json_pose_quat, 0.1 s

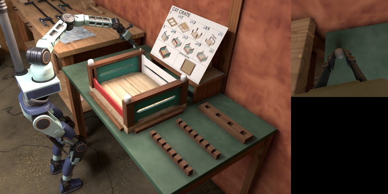R 819 186 80, 62 9 -78, 15 -99 0, 33. Base. Camera -226 -1555 1001, 45 68 -58, 83 -55 0
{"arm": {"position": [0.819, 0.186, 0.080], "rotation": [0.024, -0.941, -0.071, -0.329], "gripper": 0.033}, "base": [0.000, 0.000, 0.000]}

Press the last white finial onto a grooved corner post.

{"arm": {"position": [0.792, 0.136, 0.131], "rotation": [0.019, -0.943, -0.058, -0.327], "gripper": 0.000}}
